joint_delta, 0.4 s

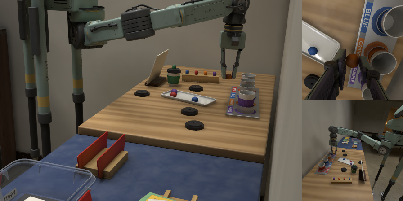R joints 43 102 -81 87 102 -100 -58, 775 14 114, -1 1 -100, 97 23 -1, 23. Torso joints 597. Base. Camera 917 -1405 445, -28 91 -30, 95 30 3

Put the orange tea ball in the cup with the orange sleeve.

R414495478324465495344493 T501 B500500500
